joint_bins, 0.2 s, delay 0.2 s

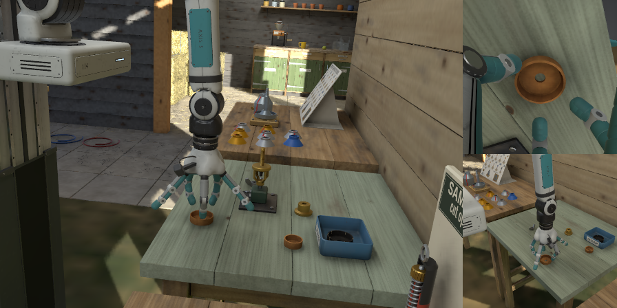R joints 1 52 122 -2 5 -104, 441 -8 42, 0 0 -100, -26 96 0, 67, tips 0 -42 147, 111 -36 131, 24 34 147, -24 33 146, -113 -36 129. Torso joints 860. Base. Camera 669 -966 483, -16 94 -30, 98 19 6

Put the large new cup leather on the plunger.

128 132 126 130 126 126 108 128 128 128 128 128 128 128 128 128 128 128 128 128 128 128 128 128 128 128
